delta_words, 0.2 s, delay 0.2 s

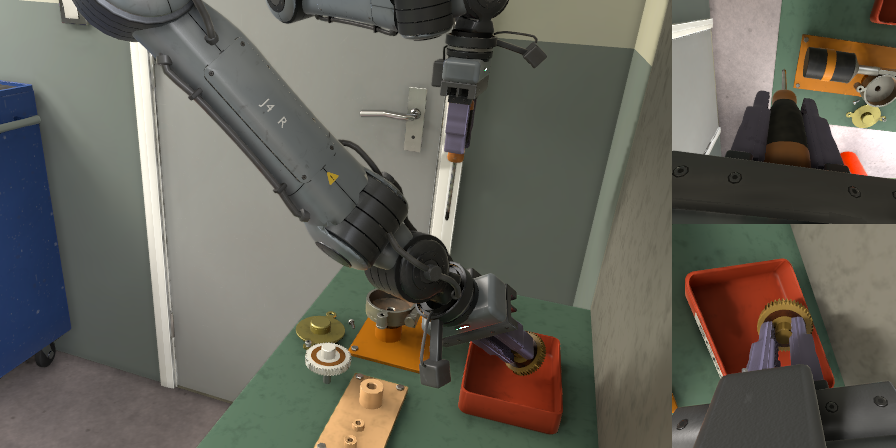R 235 405 589, 72 64 26, 68 -59 -44, 15. L 191 222 842, 0 100 1, -40 1 -92, 28. Base. Camera 461, 2 40 92, 100 -5 0

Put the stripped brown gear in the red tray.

R down 12 tipaway 0 close 15 L right 0 close 28 B500500500
